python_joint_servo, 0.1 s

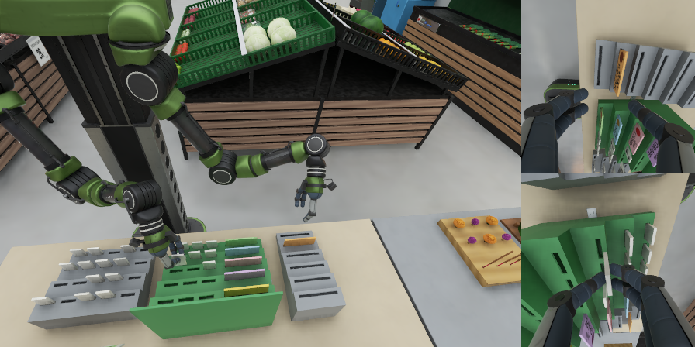R joints -59 21 98 -27 -84 -123, 408 256 992, 2 25 -97, -100 -2 -2, 1, tips 0 -9 145, 12 9 147, -12 9 147. L joints 80 24 96 54 -107 129, 279 681 1017, 17 -17 -97, 99 5 17, 56, tips 0 37 145, 12 -36 147, -12 -35 146. Torso joints 671. Base. Camera 763 442 1730, -68 11 -72, 10 99 5
right.servo_j([-1.028, 0.364, 1.710, -0.479, -1.469, -2.140])
right.gripper.move(0.001)
right.move_thumb(0.000, -0.009, 0.145)
right.move_index(0.012, 0.009, 0.147)
right.move_middle(-0.012, 0.009, 0.147)
left.servo_j([1.391, 0.414, 1.684, 0.935, -1.861, 2.245])
left.gripper.move(0.056)
left.move_thumb(0.000, 0.037, 0.145)
left.move_index(0.012, -0.036, 0.147)
left.move_middle(-0.012, -0.035, 0.146)
torso.move(0.671)
base.move(0.000, 0.000, 0.000)

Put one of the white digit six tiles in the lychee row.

right.servo_j([-1.038, 0.454, 1.571, -0.477, -1.429, -2.109])
right.gripper.move(0.000)
right.move_thumb(0.000, -0.002, 0.142)
right.move_index(0.012, 0.001, 0.144)
right.move_middle(-0.012, 0.002, 0.144)
left.servo_j([1.392, 0.413, 1.686, 0.936, -1.862, 2.246])
left.move_middle(-0.012, -0.036, 0.146)
